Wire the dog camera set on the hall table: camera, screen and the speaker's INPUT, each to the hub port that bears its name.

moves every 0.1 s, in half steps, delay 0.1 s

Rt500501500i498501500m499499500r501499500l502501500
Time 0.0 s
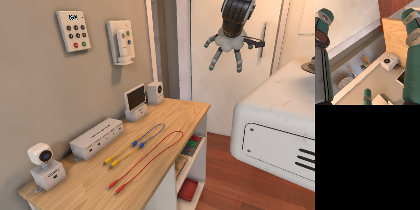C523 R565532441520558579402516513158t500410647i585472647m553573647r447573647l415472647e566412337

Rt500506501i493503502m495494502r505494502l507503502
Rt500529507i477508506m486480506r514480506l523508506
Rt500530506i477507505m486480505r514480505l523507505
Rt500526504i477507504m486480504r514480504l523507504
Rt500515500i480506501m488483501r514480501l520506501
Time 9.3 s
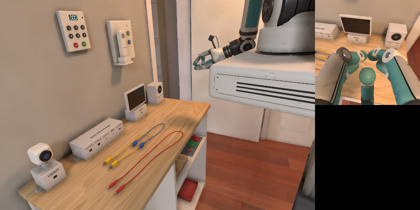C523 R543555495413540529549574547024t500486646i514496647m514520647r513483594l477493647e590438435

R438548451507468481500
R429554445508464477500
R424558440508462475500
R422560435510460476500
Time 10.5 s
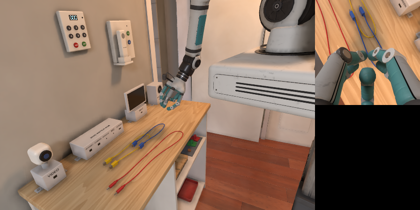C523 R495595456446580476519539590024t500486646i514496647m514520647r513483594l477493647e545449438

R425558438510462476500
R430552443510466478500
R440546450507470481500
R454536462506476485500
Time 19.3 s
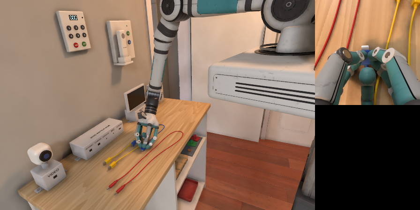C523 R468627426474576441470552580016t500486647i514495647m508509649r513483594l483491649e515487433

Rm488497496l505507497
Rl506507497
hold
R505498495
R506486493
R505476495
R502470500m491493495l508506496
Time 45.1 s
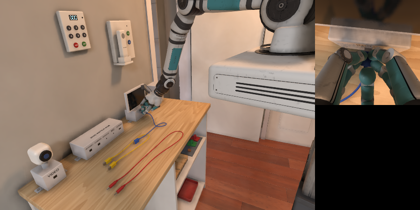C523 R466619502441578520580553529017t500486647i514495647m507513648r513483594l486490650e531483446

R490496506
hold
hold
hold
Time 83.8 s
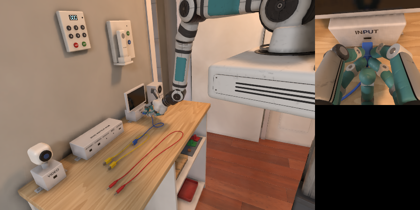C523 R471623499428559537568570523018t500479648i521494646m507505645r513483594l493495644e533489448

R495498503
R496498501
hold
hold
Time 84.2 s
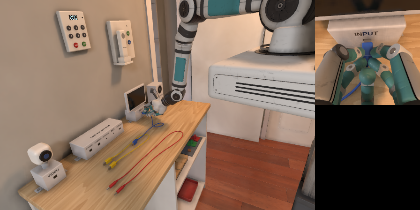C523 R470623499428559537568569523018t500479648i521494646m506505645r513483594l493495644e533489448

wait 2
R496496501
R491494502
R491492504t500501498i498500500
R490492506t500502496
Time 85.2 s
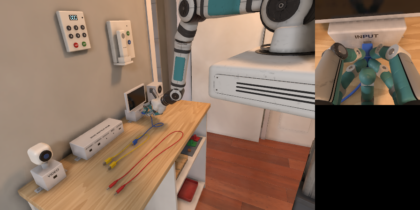C523 R469622500428559536569569523017t500480646i519494646m505507645r513483594l492498645e532489447

R481490510
R479490511
R478490513
R476490513
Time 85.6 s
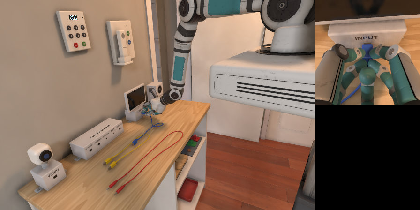C523 R469622500428560536569569522018t500480647i519494646m504508645r513483594l491498645e532489447

R479492511
R476492513
R474492514
R472494514
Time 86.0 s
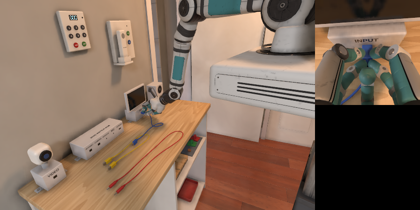C523 R468621501429560536569569522018t500480647i519494646m504509645r513483594l491500645e532489447

R471494515
R474494514
R479496511
R483498508
R488500505
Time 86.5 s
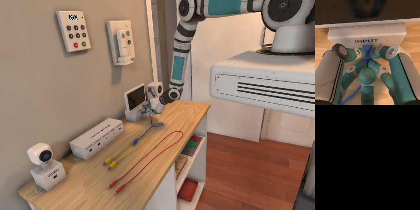C523 R468621501429560536569569522018t500480647i519494646m503509645r513483594l490500645e532489447

R493500502
R496500499
R499500498
R500498498
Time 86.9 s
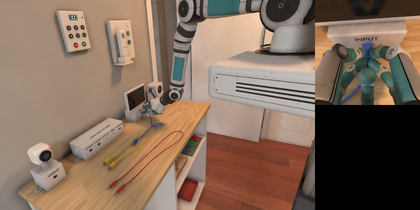C523 R468622500428559536569569523018t500480647i519494646m506507645r513483594l492497644e532489447

hold
Ri500501500l514507490
Ri500502500
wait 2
Rt500506500i491504500m506508501l491497501
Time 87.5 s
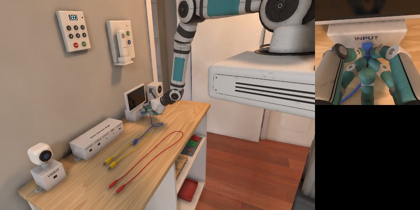C523 R469622500428559537568569523017t500480647i520494647m506506645r513483594l493496644e532490447

hold
Rt500506500i490503500l491497501
Rt500504500i488502498m506508500l491496500
R501504496t500502499i486501495m506508499l491497499
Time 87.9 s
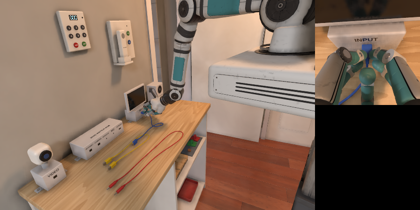C523 R468621501428558537568570523019t500485647i515497649m511512645r513483594l485493645e532489447

Rt500500499i486500493
Ri494497496m503504500
Rt500499500i500494498m501501500
Ri506494500
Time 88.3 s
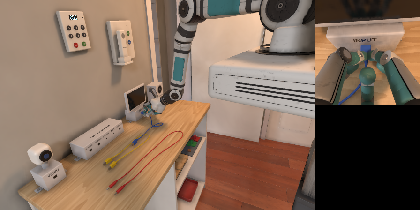C523 R469622501428558537568570523024t500486646i512495648m516519644r513483594l478491644e532489447

Ri508495500
R501500496i506499499
Ri501503499
R502496499t500501500i496505499
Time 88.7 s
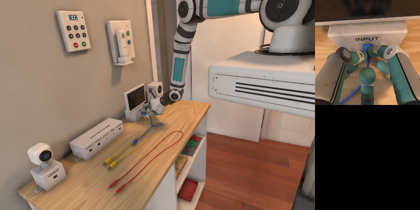C523 R468622500428558537568570523024t500486646i519491647m516519644r513483594l477491644e532490447

R507488496t500502500i495504500
R510478492
R510474494t500500501m499500501l500501501
R510478494l500501502
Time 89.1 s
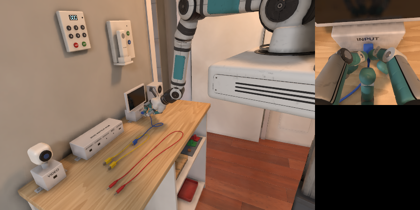C523 R469619499428559537568569523023t500487646i515495647m516519644r513483594l477491644e532487447

R507486496t500499500m498501502
R502492499l500501502
hold
hold
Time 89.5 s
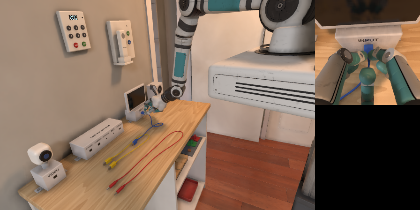C523 R470617499428559537568569523024t500486647i514495647m515520646r513483594l477492646e533484447

R501494490506496491500
R499490481513492481500
R496484474518488471500
R496484466521486466500
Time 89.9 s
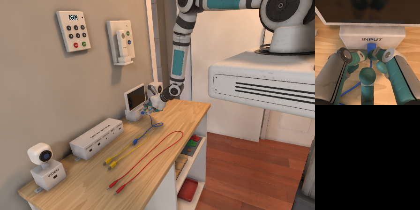C523 R470616496432563538573561530024t500486647i514495647m514520646r513483594l477492647e531481445

R493480461522482460500
R492478457522476454500
R491476454520472453500
R491478452516470454500
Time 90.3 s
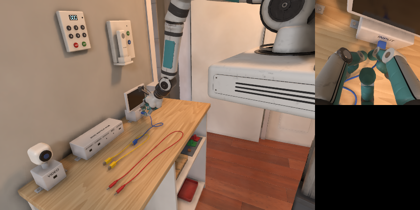C523 R469612488448576540581529551024t500486647i514495647m514520646r513483594l477492647e525470437

R492480451511466457500
R492480449504462460500
R493484447497458462500
R491490444493456463500
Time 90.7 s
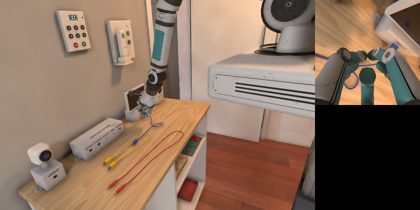C523 R467608476465588533569500573024t500486647i514495647m514520646r513483594l477492647e520461428

R491496444490456467500
R491502446489454468500
R492508449486456474500
R494510451482460481500
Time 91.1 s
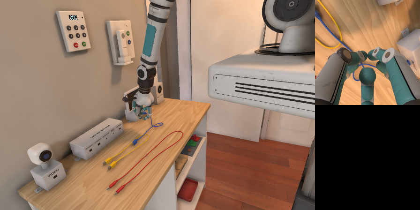C523 R465609463480597516539493592024t500486647i514495647m514520646r513483594l477492647e517458422

R495512455479462486500
R495514455473462493500
R495516455469462500500
R495514462469466507500
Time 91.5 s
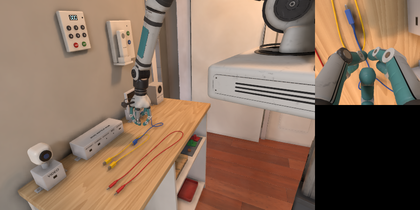C523 R463612452487599493510508599024t500486647i514495647m514520646r513483594l477492647e514462422

R498512467472472512500
R499508473476478513500
R501504482483486510500
R502502492492494506500
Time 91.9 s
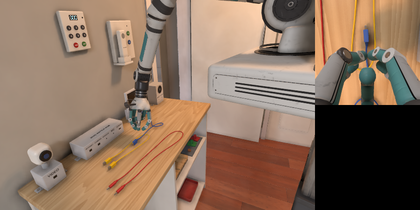C523 R462615444483594472489527596024t500486647i514495647m514520646r513483594l477492647e514469426

hold
hold
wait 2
R504498499
R506498500
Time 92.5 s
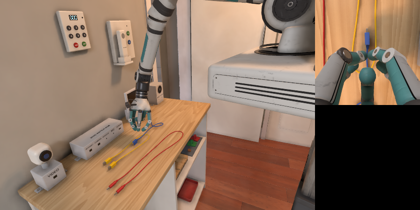C523 R462615444481593470488528595024t500486647i514495647m514520646r513483594l477492647e515470427

hold
hold
R500502500498498501500
R494512490481498510500
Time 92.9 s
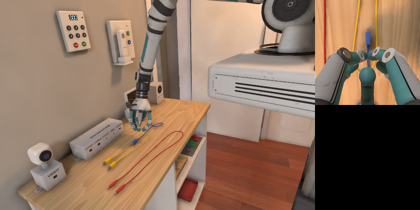C523 R462615444481593469487529595024t500486647i514495647m514520646r513483594l477492647e515470428

R489524479465496518500
R486530476459496523500
R486530476459496523500
R490526481469498517500
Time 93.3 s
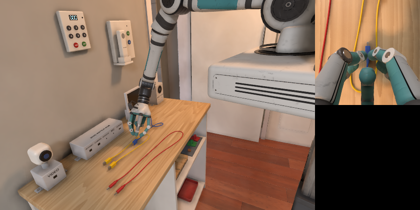C523 R459620439471580447480549585024t500486647i514495647m514520646r513483594l477492647e516481433

R497522489483500510500
R500518494492500506500
R500518498
hold
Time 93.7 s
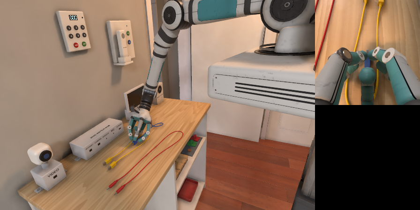C523 R458625436467570437475558578024t500486647i514495647m514520646r513483594l477492647e517494436

R502502500
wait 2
Rt500499500m494492500l510504500
hold
Rm494492500
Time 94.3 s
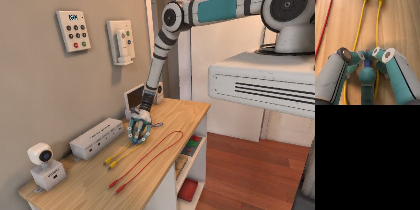C523 R457626436467570437475558578022t500486647i514495647m513517647r513483594l480493647e517496436

Rm494491499l511504498
Rm493490497l511503497
Rl509503497
Rm491488494l514505494
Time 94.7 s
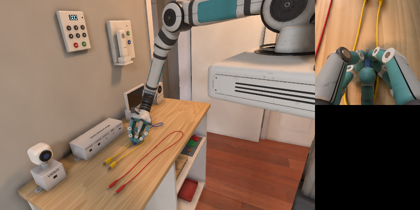C523 R457626436467570437475558578016t500485647i514495647m508510647r513483594l489496647e517496436

Rt500501500m489488493l515506492
hold
hold
hold
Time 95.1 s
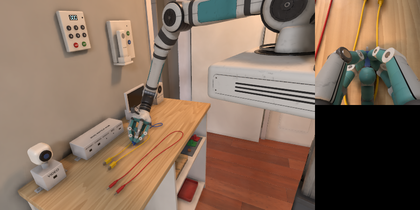C523 R457626436467570437475557578016t500485647i514495647m508508648r513483594l490495648e517496436

hold
hold
hold
R500498498
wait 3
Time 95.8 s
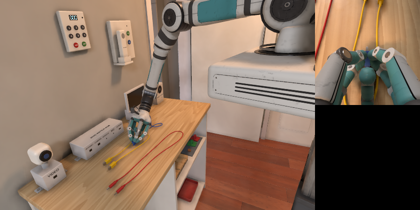C523 R457626436467570437475557578015t500485647i514495647m508508649r513483594l490495648e517496436

R505492495500498500500
R511488490
R522490485500496500500
R534496482500494500500
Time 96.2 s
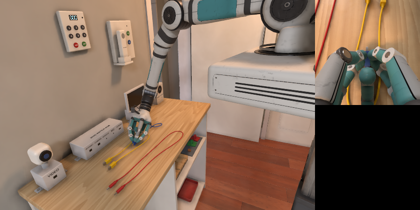C523 R459625435468571437474557578015t500485647i514495647m508508649r513483594l490495648e516494436

R535498482500494500500
R535498482500494500500
R533498486500494500500
R526502488
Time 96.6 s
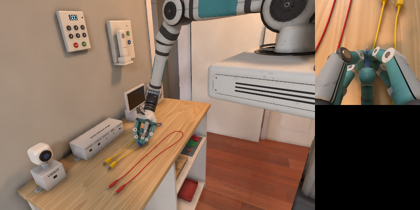C523 R466625431470571436471557576015t500485647i514495647m508508649r513483594l490495648e517491436

R516508494500498500500
R507510498
R502506499
hold
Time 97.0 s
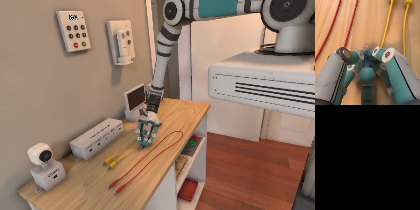C523 R469627430471571435470557576015t500485647i514495647m508507648r513483594l490494648e518491437

Rt500502499
Rt500503498
Rt500505497m502503500l497500500
Rt500506496m506508501l490497501
Rt500507496m506508501
Rt500507495i498502499m506508500l491496500
Rt500507497m504506501l494497501
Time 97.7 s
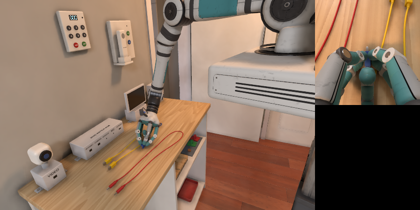C523 R469627429471570435469558576019t500487645i514495647m513513649r513483594l483492649e518491437

Rt500506498i497502499m501502501l498499501
Rt500504500m500500501l500500501
hold
Rt500497502i500499500
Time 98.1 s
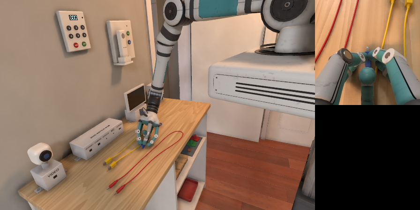C523 R469626429471570435469558576020t500489646i514496647m515516650r513483594l480491649e518491437

Rt500494502
Rt500492502i499499499
Rt500492501i498500498
Rt500496500
R502500499t500501499i497502498
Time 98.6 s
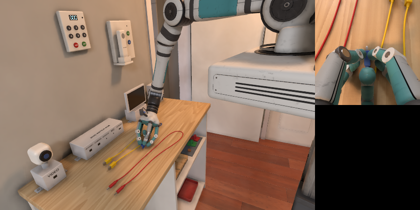C523 R469627430471571435470557576025t500482648i514494647m514516650r513483594l480491649e518491437

Rt500505499i497504498
R502494500504500499500i497505499
R500486500512498495500t500504500i497506499
R496482499525498490500t500505499i497504500
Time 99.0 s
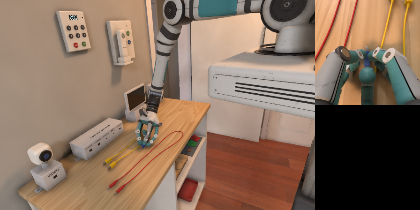C523 R469626430472572437470556577023t500484647i512497646m514516650r513483594l480491649e518490436

R496482499537496483500t500502500i500499501m500501499l499501499
R496484499544496480500i502497501m500503498l498501498
R496488501544496482500t500499500i502496501l497501498
R496490501530496489500t500499500m500503498
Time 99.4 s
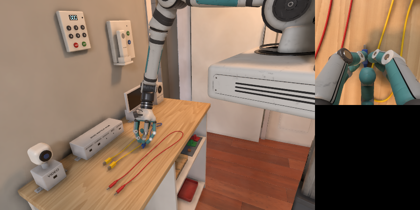C523 R468623430485592463474532591022t500487647i512497646m514517648r513483594l479492647e512474426

hold
Rm500502499
R504498501500500500500
Ri501500500
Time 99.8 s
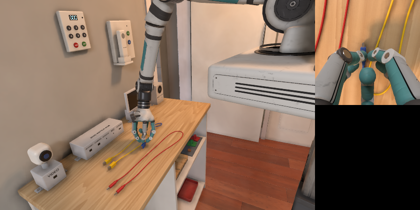C523 R467623431487594468473528592023t500486647i513496647m514519647r513483594l478492647e511472424

hold
hold
R502502500500498500500
R502506500
R502508499500498500500
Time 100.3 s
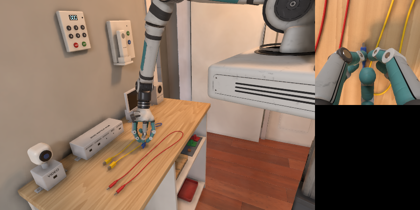C523 R467623431488594468473528592024t500486647i513496647m514520646r513483594l477492647e511473424

R504508499
R507506498
R513506497500500502500
R516506496498500501500
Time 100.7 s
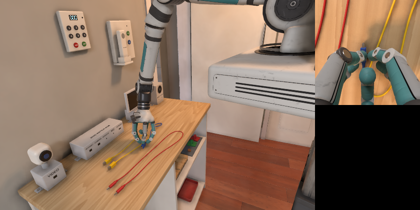C523 R468624430488594468472528592023t500486646i513496647m514520646r513483594l477492647e511474424

R516506496t500499501
R516504494
R516504494498500501500
R516506496
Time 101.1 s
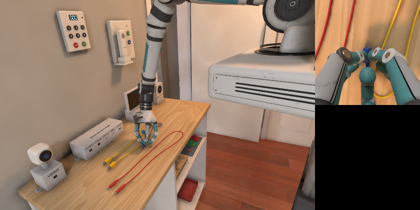C523 R470625430488593466472529591024t500486647i513496647m514520646r513483594l477492647e511473425

R516506496498500501500t500501500
R514506495495500503500t500502499i499499500
R513508497493500502500t500504497i498499499
R509506498t500504497i497498500
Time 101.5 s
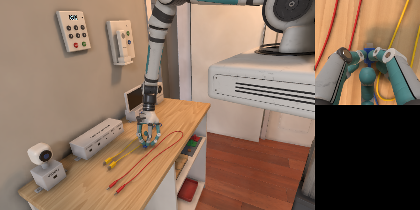C523 R473627428486592463471532590024t500486647i513495646m514520646r513483594l477492647e512475427

Rt500501499
R504504499489500503500t500498501i498500500
R502506499475500508500i498501500
R500506500468500513500i500502500
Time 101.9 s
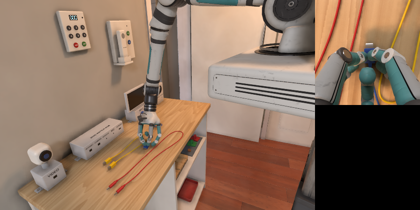C523 R473627428485590459471536589023t500488645i512495647m514520646r513483594l477492647e513477428

R500504502466500512500i501503500
R500502502475500508500i503504500
Ri504504500l499501499
R500500498m501501501l498501499
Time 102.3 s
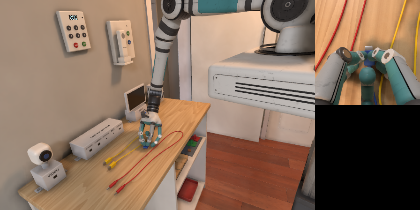C523 R473627428478577440468552579023t500486646i513496647m514519646r513483594l478492647e517486435

R500500498500500502500i502499500
Ri499497500m502502502
Ri498497500m502503502l499500501
Rm499500502l503501502
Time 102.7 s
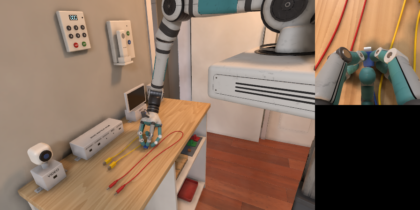C523 R473627428477576439467552578023t500486646i516498647m514519646r513483594l477493646e517487435

Rm493493500l510503500
Rl509503500
Rm493494499l507503499
hold
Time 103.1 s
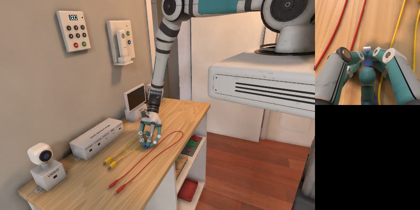C523 R472628428477576439467552578019t500486646i514496647m511514648r513483594l483494647e517487435

Rm496498500
hold
Rl504502498
Rm497499499
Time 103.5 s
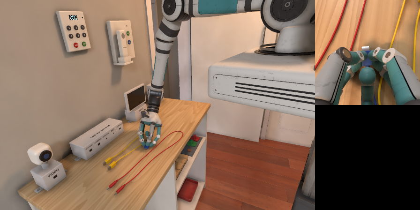C523 R472627428477576440467552579018t500486646i514496647m510513649r513483594l483494648e517487435

Rm497500499
hold
hold
R502488499
R502476499
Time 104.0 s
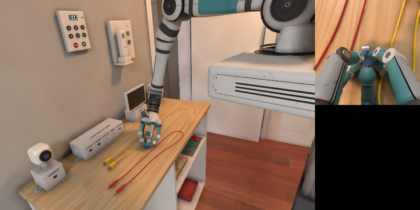C523 R473627428477576439467552578019t500486646i514496647m510513649r513483594l484494647e517487435

R502470500
R502472500m498497498
R502482500
Rl503502498
